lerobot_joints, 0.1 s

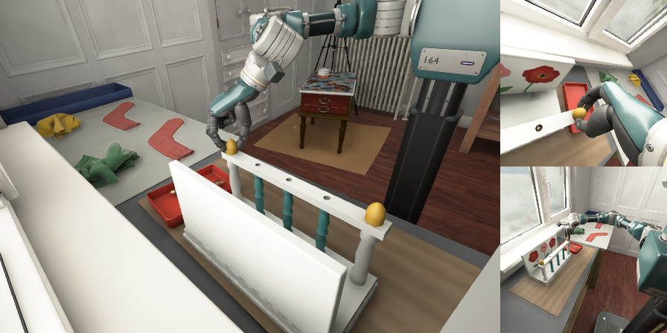R joints 85 50 -84 98 49 -93 90, 612 -261 208, 0 0 -100, 71 -71 0, 20, tips 14 29 124, 24 64 125, 6 63 124, -10 43 56, -22 42 51. Torso joints 710. Base. Camera 952 134 484, -59 -59 -55, -68 73 -5
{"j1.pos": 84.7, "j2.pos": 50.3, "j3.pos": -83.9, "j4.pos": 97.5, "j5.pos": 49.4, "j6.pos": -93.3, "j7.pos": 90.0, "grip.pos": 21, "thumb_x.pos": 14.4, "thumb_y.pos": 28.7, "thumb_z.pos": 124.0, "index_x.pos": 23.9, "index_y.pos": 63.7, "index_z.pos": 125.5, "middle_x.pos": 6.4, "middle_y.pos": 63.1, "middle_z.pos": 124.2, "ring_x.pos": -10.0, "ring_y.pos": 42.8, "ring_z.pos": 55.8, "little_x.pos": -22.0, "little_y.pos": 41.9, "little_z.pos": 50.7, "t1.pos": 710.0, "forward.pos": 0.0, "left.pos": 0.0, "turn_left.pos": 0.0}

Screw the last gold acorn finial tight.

{"j1.pos": 84.7, "j2.pos": 49.4, "j3.pos": -83.6, "j4.pos": 96.4, "j5.pos": 49.7, "j6.pos": -95.0, "j7.pos": 91.8, "grip.pos": 21, "thumb_x.pos": 15.8, "thumb_y.pos": 28.5, "thumb_z.pos": 124.0, "index_x.pos": 24.0, "index_y.pos": 65.2, "index_z.pos": 125.6, "middle_x.pos": 6.4, "middle_y.pos": 64.6, "middle_z.pos": 124.2, "ring_x.pos": -10.0, "ring_y.pos": 42.4, "ring_z.pos": 55.9, "little_x.pos": -21.4, "little_y.pos": 41.5, "little_z.pos": 51.1, "t1.pos": 710.0, "forward.pos": 0.0, "left.pos": 0.0, "turn_left.pos": 0.0}
